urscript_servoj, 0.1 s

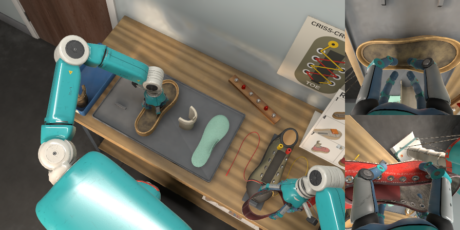R joints 91 81 -77 104 127 -96 -59, 380 -314 261, -31 21 -93, -16 95 27, 93, tips 0 -50 124, 52 0 123, 0 56 124, -62 0 125. L joints 100 60 -111 106 -79 59 114, 452 253 88, 0 0 -100, 57 82 0, 32, tips 0 23 123, 22 0 123, 0 -22 123, -22 0 123. Torso joints 428. Base. Camera 15 -179 1343, 33 26 -91, 63 -77 1
servoj([1.5943, 1.4211, -1.3526, 1.8138, 2.2197, -1.6690, -1.0235]) # right
rq_move(67) # right
set_thumb([0.000, -0.050, 0.124]) # right
set_index([0.052, 0.000, 0.123]) # right
set_middle([0.000, 0.056, 0.124]) # right
set_ring([-0.062, 0.000, 0.125]) # right
servoj([1.7406, 1.0456, -1.9355, 1.8458, -1.3797, 1.0261, 1.9887]) # left
rq_move(191) # left
set_thumb([0.000, 0.023, 0.123]) # left
set_index([0.022, 0.000, 0.123]) # left
set_middle([0.000, -0.022, 0.123]) # left
set_ring([-0.022, 0.000, 0.123]) # left
set_torso([0.428])
set_base([0.000, 0.000, 0.0000])

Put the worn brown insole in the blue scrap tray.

rq_move(96) # right
set_thumb([0.000, -0.025, 0.120]) # right
set_index([0.007, 0.000, 0.111]) # right
set_middle([0.000, 0.009, 0.115]) # right
set_ring([-0.014, 0.000, 0.119]) # right
rq_move(190) # left
set_index([0.023, 0.000, 0.123]) # left
set_middle([0.000, -0.023, 0.123]) # left
set_ring([-0.023, 0.000, 0.123]) # left
set_base([0.000, 0.000, -0.0044])
